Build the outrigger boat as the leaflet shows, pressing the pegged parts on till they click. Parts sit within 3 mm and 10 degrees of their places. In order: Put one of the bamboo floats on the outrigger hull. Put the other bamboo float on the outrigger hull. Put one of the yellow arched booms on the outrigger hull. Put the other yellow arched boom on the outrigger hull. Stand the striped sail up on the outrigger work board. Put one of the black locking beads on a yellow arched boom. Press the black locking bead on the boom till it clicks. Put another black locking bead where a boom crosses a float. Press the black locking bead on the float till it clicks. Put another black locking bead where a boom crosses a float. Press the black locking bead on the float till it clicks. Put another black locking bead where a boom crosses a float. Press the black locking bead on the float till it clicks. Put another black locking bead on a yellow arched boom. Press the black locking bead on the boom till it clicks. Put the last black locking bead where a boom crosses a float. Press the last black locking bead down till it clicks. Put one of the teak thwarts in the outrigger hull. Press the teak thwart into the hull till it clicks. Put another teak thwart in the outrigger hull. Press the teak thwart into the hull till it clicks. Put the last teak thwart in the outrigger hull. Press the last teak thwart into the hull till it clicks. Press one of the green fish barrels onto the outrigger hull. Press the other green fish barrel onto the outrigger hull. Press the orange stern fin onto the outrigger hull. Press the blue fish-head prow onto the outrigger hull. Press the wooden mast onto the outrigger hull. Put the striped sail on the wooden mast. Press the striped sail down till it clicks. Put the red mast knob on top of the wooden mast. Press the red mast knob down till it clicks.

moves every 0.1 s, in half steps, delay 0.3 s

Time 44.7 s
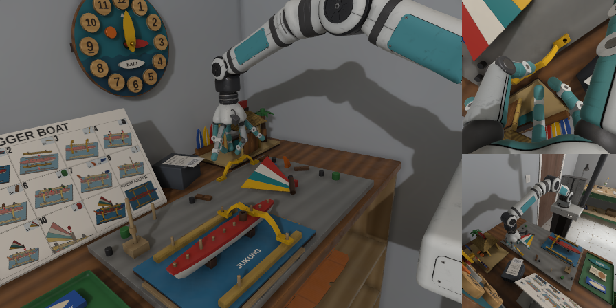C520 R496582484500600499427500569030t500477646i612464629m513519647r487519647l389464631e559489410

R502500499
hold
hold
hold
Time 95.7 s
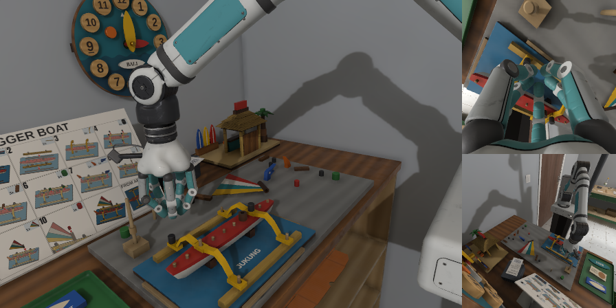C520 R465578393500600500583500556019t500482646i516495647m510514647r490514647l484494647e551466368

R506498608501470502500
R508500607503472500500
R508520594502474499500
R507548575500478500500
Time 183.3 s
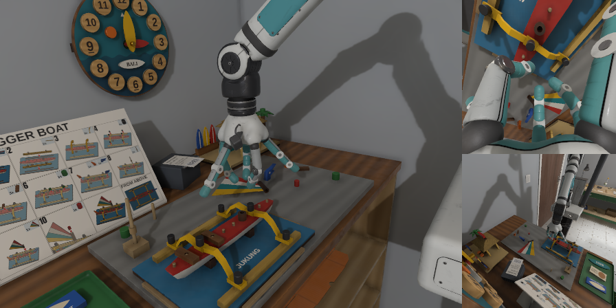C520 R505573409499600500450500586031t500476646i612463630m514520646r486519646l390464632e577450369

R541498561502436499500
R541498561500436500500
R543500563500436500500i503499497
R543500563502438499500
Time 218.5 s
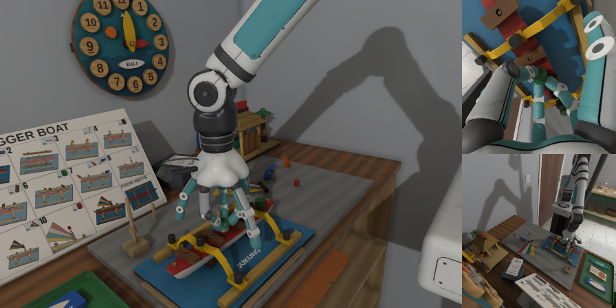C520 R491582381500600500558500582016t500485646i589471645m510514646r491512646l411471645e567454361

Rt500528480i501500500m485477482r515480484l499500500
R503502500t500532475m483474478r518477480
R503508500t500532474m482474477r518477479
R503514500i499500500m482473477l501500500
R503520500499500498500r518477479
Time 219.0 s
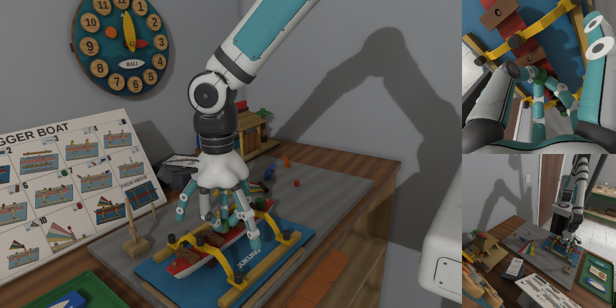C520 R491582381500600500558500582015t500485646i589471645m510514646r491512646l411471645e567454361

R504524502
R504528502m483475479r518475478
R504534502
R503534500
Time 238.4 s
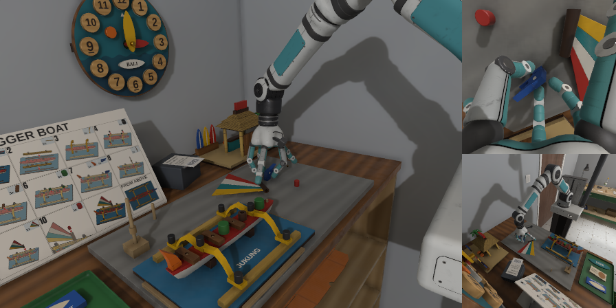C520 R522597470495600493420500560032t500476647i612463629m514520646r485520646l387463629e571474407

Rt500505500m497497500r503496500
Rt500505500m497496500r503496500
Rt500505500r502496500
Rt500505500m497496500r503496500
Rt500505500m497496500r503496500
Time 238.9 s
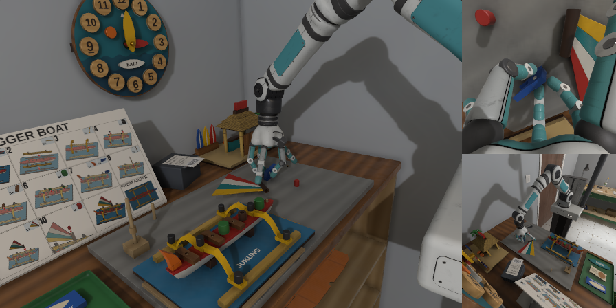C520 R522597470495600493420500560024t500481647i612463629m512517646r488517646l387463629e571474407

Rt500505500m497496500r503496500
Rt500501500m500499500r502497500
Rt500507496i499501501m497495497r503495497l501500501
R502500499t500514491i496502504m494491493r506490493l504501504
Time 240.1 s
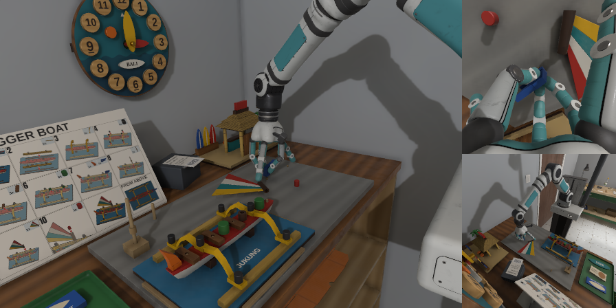C520 R522592470495600493420500560009t500489646i604466636m507512646r493511646l396466637e572471405

R493458418500504500500i497501501r506487492
R490480400500504500500
R492492396498504501500i497501502
R492498396498504501500i495502503
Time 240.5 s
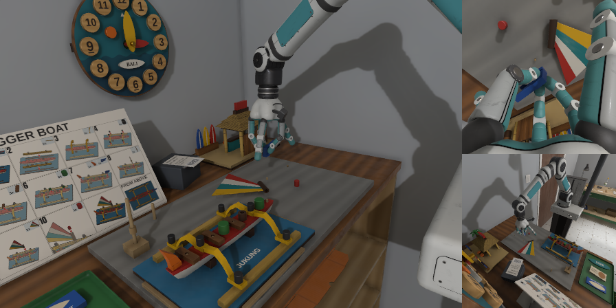C520 R522576465495600493421500561009t500489646i599468640m507511646r493511646l402468641e576463397

R492500396
R490500394499502498500i497501501r506486492
R492498396499504498500i498500501m495487493
R492500400498504501500
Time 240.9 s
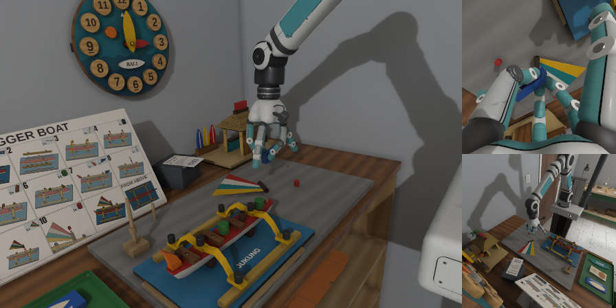C520 R519573443494600494423499564009t500489646i596469642m507511646r493511646l403469642e580454383

R493504408i497501501
R494512432i498501500m495487492r505486491
R497520460
R501514482
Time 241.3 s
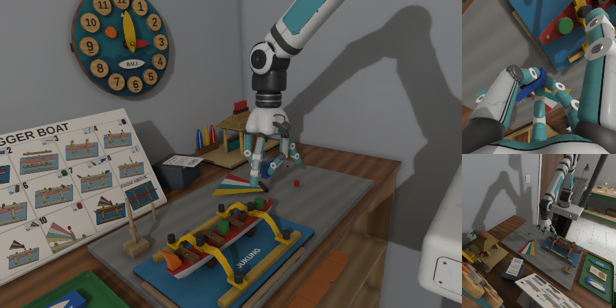C520 R517574420494600494425500566009t500489647i592470644m507511646r493511646l403469642e583449372

hold
hold
hold
hold
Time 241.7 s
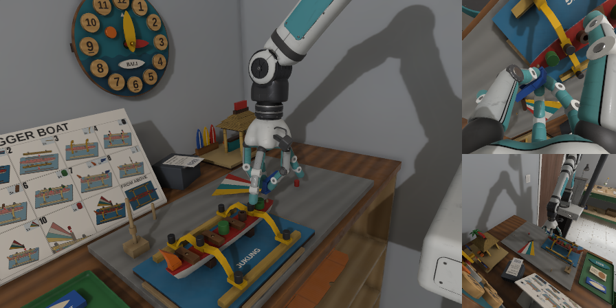C520 R516577409494600494425500566009t500489647i589471644m507511646r493511646l403469642e583448369

hold
R504498502
hold
R504498502500502500500t500518489i499500501m496487493r504486492
R503498500
hold
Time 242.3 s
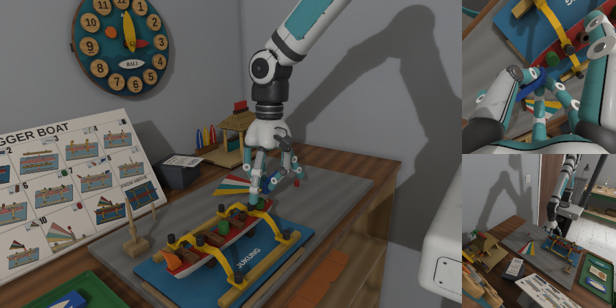C520 R516577409494600493425500566009t500489647i590471644m507511646r493511646l403469642e583448369

R503500500
R503506500
R504514499500498497500
R504516499
R503514500500500497500t500518488m497486493
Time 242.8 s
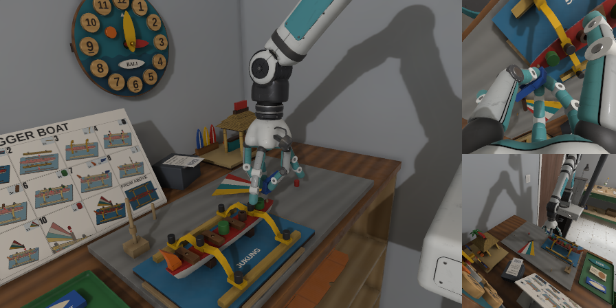C520 R516577409494600493425500566009t500489647i589471645m507511646r493511646l403469642e583448369

R503514500
R503514500
R504508499
hold
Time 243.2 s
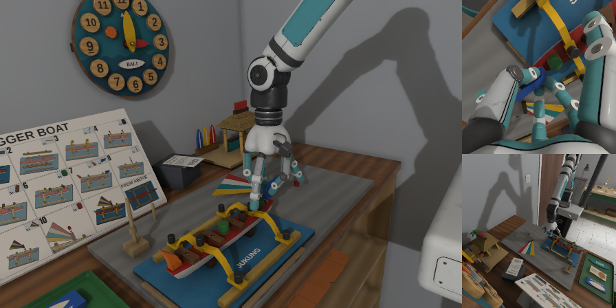C520 R516581409496600494425501566009t500489647i589471645m507511646r493511646l403469642e580449370

R503498500
hold
hold
R503488500
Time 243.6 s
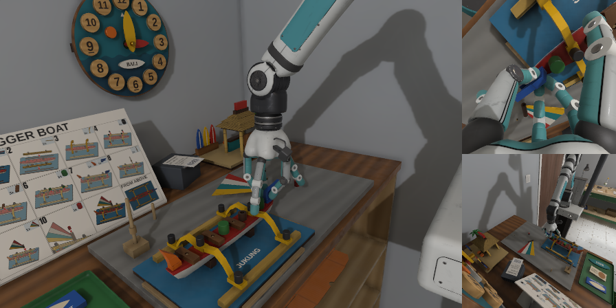C520 R516583409496600494425501566009t500489647i589471645m507511646r493511646l403469642e579450371

R503478500
R503474500r503485492
R502476499
R502484499
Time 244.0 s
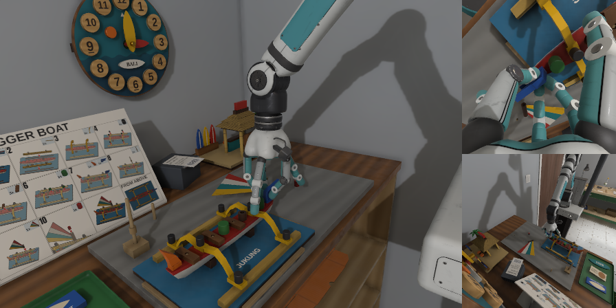C520 R516582409496600494425502566009t500489647i589471645m507511646r493511646l403468642e580450371

hold
hold
R503506500
R503514500499500498500
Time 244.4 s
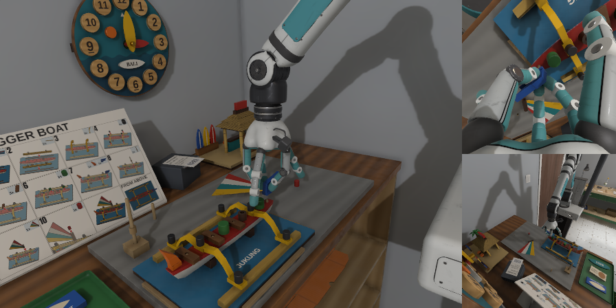C520 R516578409496600494425501566009t500488647i589471645m507511646r492510646l403468642e582449369

R501516502
R501514502m498486493
R503514500
R503514500
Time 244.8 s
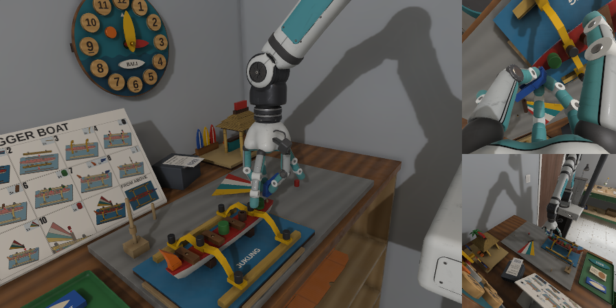C520 R516579409497600493425502566009t500488647i589471645m507511646r492510646l403468642e581449370

hold
R503500500
hold
hold
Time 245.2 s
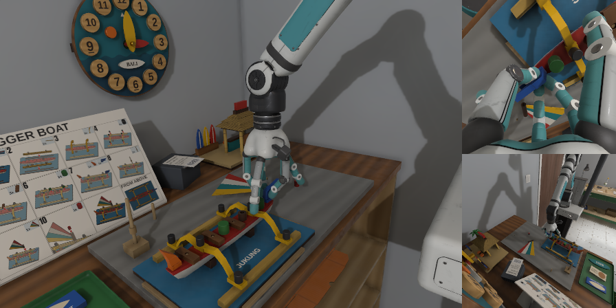C520 R516583409497600493425503566009t500488647i589471645m508511646r493510646l403468642e579450372

Rt500527480i502499499m493480487r507479486l497499498
R503500500t500535470m488474479r512473478
R503506500i501500500m488473479r513473478
R503510500t500535469
R503516500t500535470
R503524500
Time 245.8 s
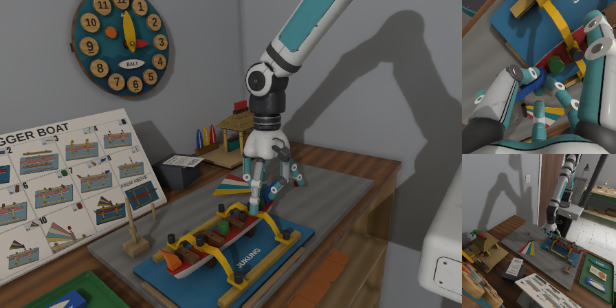C520 R516583410497600493425502566008t500489646i590470645m507510645r493510646l401468641e578450372

R503530500t500534471i499500500m483476477r517476477
R503536500499500498500
hold
R503534498m484477480r516477479
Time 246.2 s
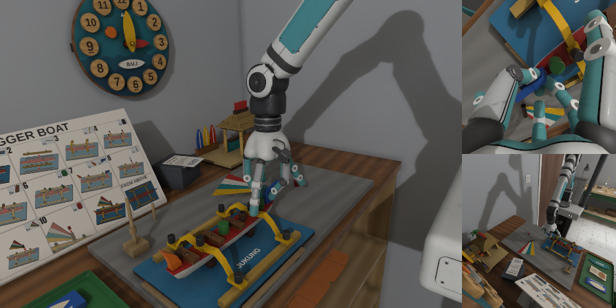C520 R516584410497600493425502566007t500489646i590471645m507510645r494510645l400468640e578451372

hold
hold
R504514499t500520488m491488492r509487491
R504496499t500501500m500499500r500499500
R504494499t500499500m500500499r499500500
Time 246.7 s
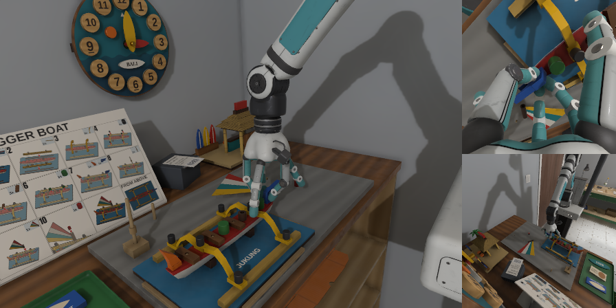C520 R516584410496600493425501566007t500488646i589471645m506509643r494509644l400468640e577451373

Rt500499499m500500499
Rt500500499m500500499r500500499
Rt500500499m501500499r499500499
Rt500495500i501500499m503503500r497503499l499500499
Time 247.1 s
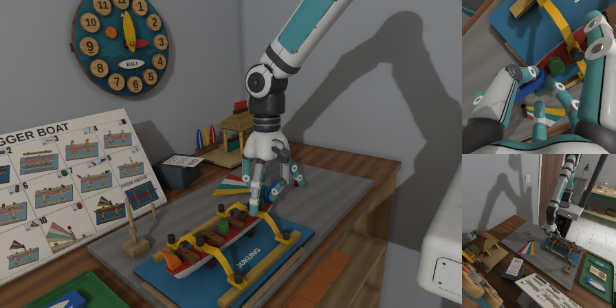C520 R516584410497600493425503566011t500486648i589471645m507511645r493511645l400468640e578451372

Rt500490500i512496493m507507501r493507500l494498495
Rt500492500i516495491m508509502r492508501l495498496
R501494502i515495491m505506502r495506502l488496490
R501474502i512496492m501502501r499502501
R500450500i509497493m499499501l492498493
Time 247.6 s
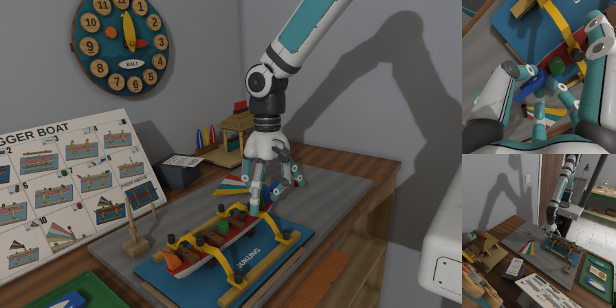C520 R516584410498600493425503566019t500481647i591470644m510514644r491514645l401468640e578451372

R495422496i507498494r501499500
R485410494502500499500
R454430485
R420460477502500499500i502499498
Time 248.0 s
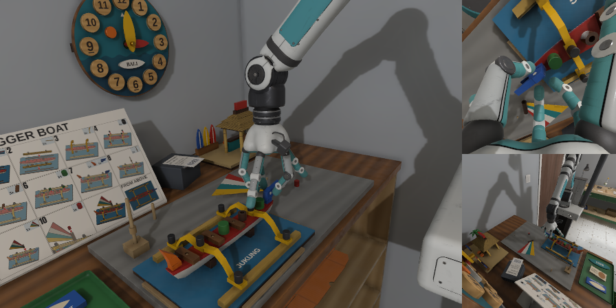C520 R516578410497600493425503566031t500477647i609464633m514520646r486519646l393465635e581449370

R401484472503500498500
R397494470
R397498470503500500500i501500499
R400498470504500502500
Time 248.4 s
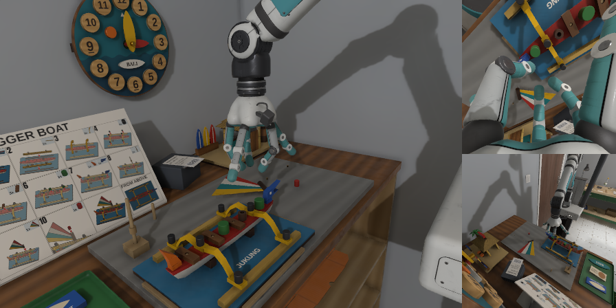C520 R505563406498600494425502566030t500477647i611464631m514519647r487519646l394466635e582448366

R400498470
R400498470503500500500
R400500470
R400500470503500500500
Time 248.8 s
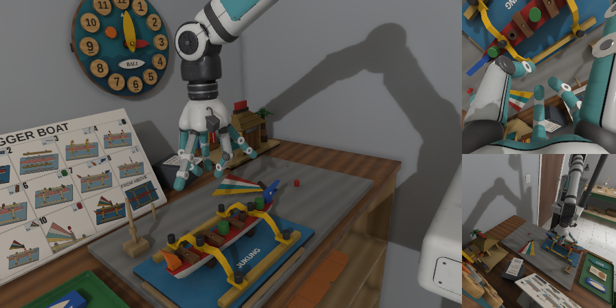C520 R482563400500600497425502566030t500477647i612463630m514519647r487519646l394466635e567455367

R402500474
R410502473501500502500
R434512479
R460518487501500502500
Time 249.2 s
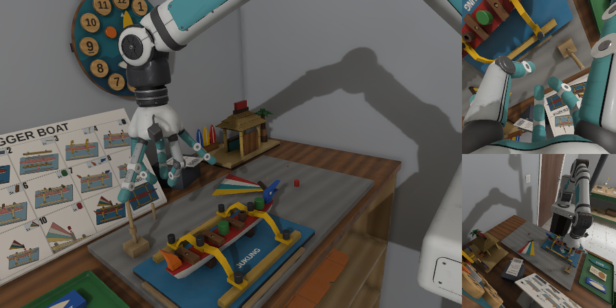C520 R459563394501600499425501566030t500477647i611464631m514519647r487519646l394466635e551466367

R485512496
hold
hold
hold
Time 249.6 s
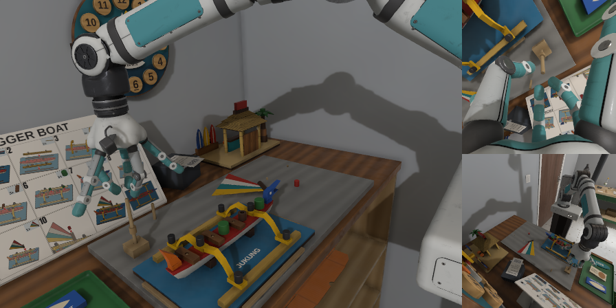C520 R444566389501600500425501566030t500477647i611464631m514519647r487519646l394466635e540478367

R503522500
R503546500
R503560500
R503560500
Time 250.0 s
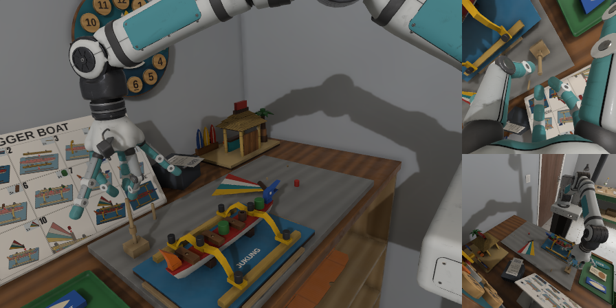C520 R443566389500600500425500566030t500477647i611464631m514519647r487519646l394466635e539478367

R503554500
R503544500
R503524500
hold
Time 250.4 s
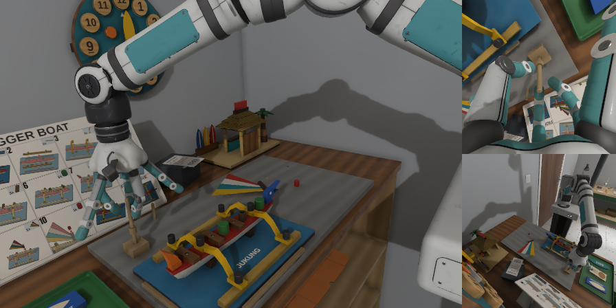C520 R443579389501600500425500566030t500477647i611464631m514519647r487519646l394466635e537482367

hold
hold
hold
Rt500503500m498497500r501498501l493497494
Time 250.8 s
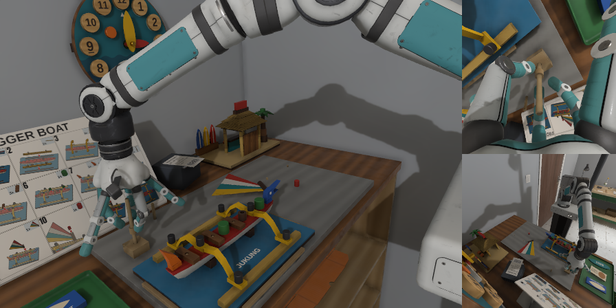C520 R443585389500600500425500566030t500477647i611464631m514519647r487519646l394466635e535484368

Rt500505500m497496500r502497501
Rt500505500m497496500r502496500
Rt500505500m496495500r503495500
Rt500505500m496495500r503495500
Rt500505500m496495500r503496500
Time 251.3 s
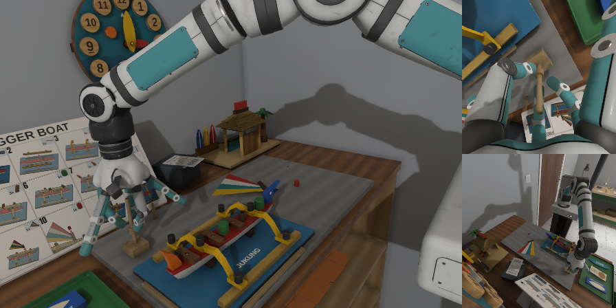C520 R443585389500600500425500566025t500480647i611464631m512516647r488517647l390464632e535484368

Rt500505500m496495499r504495499
Rt500505500m496495499r504495499
Rt500505500m496495500
Rt500505500m497495501r503496500
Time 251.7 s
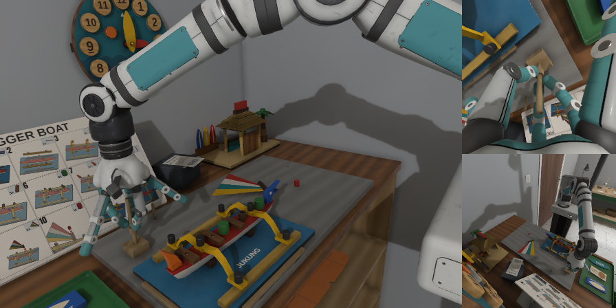C520 R443585389500600500425500566012t500486647i611464631m508511647r491512647l389464631e535484368

Rt500503498m499498498r502498498
Rt500507495i499500500m496494495r504494496l501500500
Rt500512491i496501503m493491491r507491492l504501503
Rt500513492i494502505m492491492r507491493l506502505
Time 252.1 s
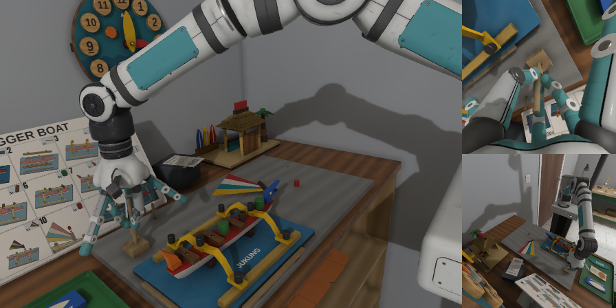C520 R443585389500600500425500566005t500490648i611464631m506508649r493509648l389464631e535484368

R504492499i495502504l506502505
R504482499i497501503m493492493l504502503
R503468500i498501501
R503458500i499500500l501501501
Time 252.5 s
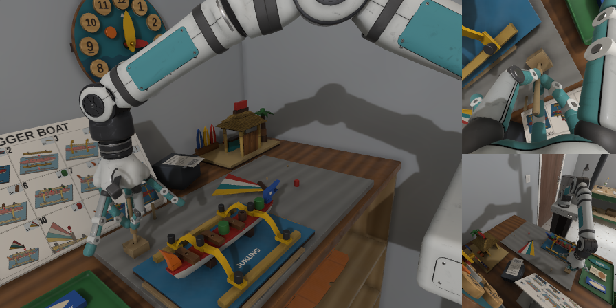C520 R443585389500600500425500566002t500491646i604466637m505507646r494508646l396466637e535484368

R508442501t500511493i498501501
R518422501i495502503l498499499
R537414502i494502504
R557416502
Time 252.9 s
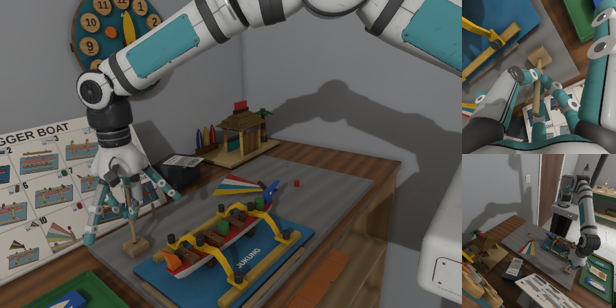C520 R443578389500600500425500566003t500491646i600468640m505507646r494508646l402468641e537482367

R578432504
R594454504
R604474504l501500501
R606488505
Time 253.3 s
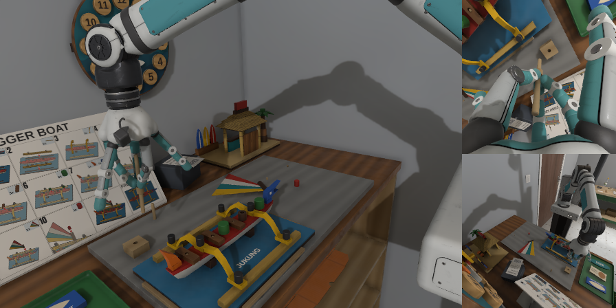C520 R452560389500600500425500566003t500491646i594469643m505507646r494508646l400468640e546471366

R608498506
R608502506
R604506504
R599514505
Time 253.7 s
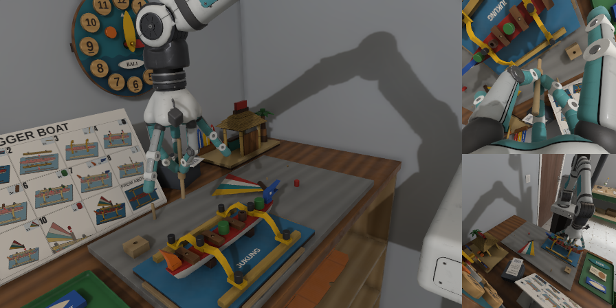C520 R475556391500600500425500566003t500491646i594470644m505507646r494508646l401468641e563456364

R581524504
R551530501
R526526501
R508512501500500500500
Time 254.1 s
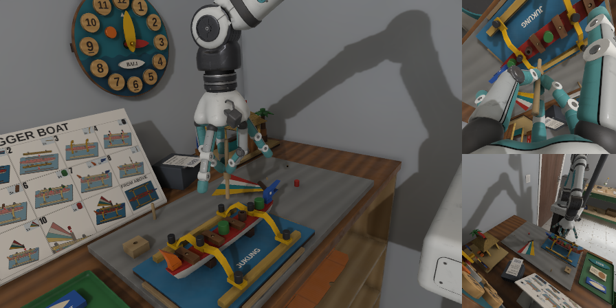C520 R496559392500600500425500566003t500491646i594470644m505507646r494508646l403468642e580448361

hold
hold
R500504500502500499500
R500510500502500496500
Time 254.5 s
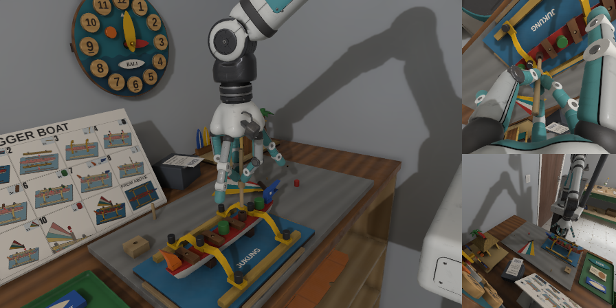C520 R501563392500600500425500566003t500491646i594470644m505507646r494508646l403468642e582447361

R499510498502500493500
R500508500
R502512499502500499500
R503518500
R503520500
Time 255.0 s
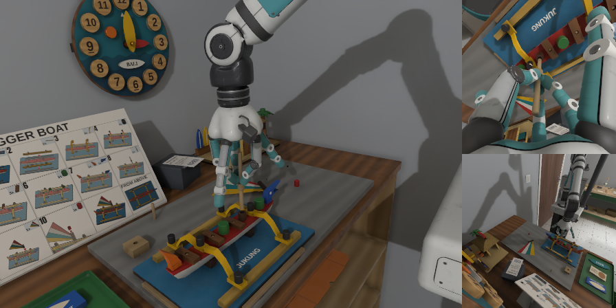C520 R500565392503600501425501566003t500491646i594470644m505507646r494508646l403468642e580448361

R503518500
R503510500
R503502500500500500500
hold
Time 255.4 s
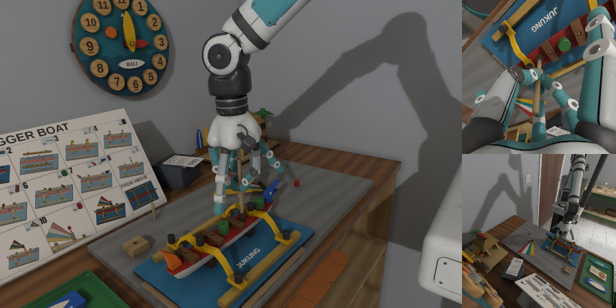C520 R500569392504600502425501566003t500491646i594470644m505507646r494508646l403468642e577449362

hold
Rt500519487i502499499m488486488r511484488l496499497
Rt500529476m482478478r516476478
R503504500t500531473m481476476r518474475l497499498
R503510500i501500499
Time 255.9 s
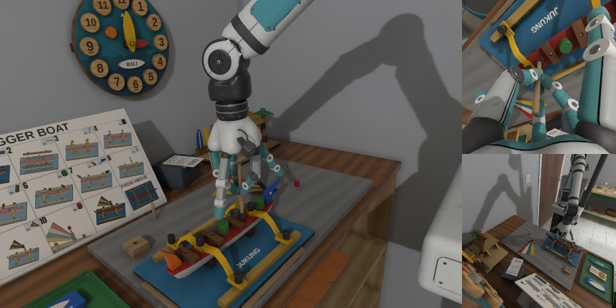C520 R500570392504600502425502566002t500491646i594470644m505507646r494508646l403468642e577449362

R504516499i501500499l498500499
R506522498r519475474
R507530500t500531473i498501501m484476476r519476476
R507536500
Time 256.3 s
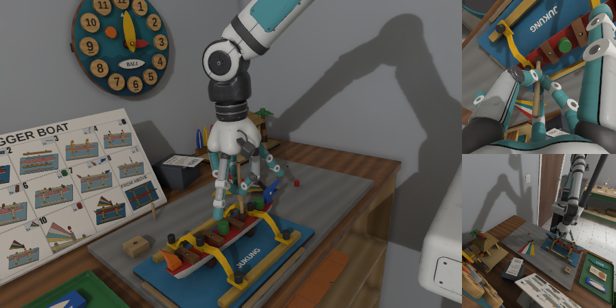C520 R500571392503600502425501566001t500492645i595469643m503506645r493508646l400467640e576449362

R507536500
Ri497501501
hold
hold
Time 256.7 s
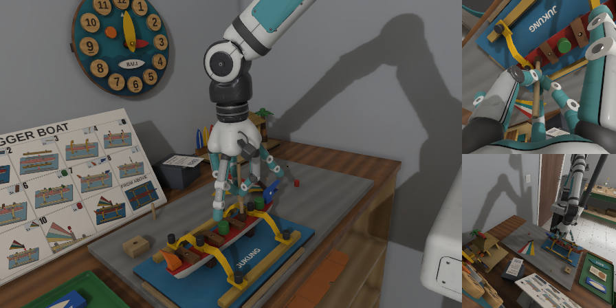C520 R500571392502600503425499566001t500492645i594470643m503506645r492507645l400468640e576449362

R507514500t500517488m491487489r511487489
R507496500t500499500i502499500m500499500r501500500
R506492501m501500500r499500500
Ri501500500r499500500
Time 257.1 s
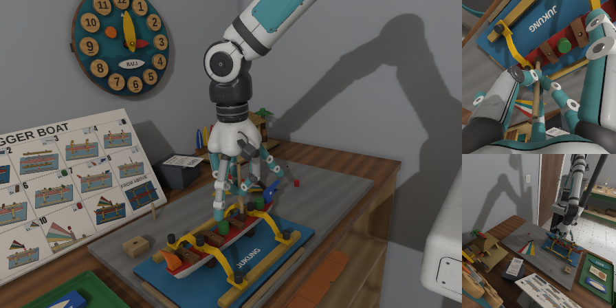C520 R500571392502600503425500566001t500492645i592470644m503506645r492507646l400468640e576449362

Rt500500499m500500499r499500499
Rt500500499m500501499r499500499
Rt500496499i501500499m502504499r497504499l499500499
Rt500492500i509497494m505508499r497507500l494498495
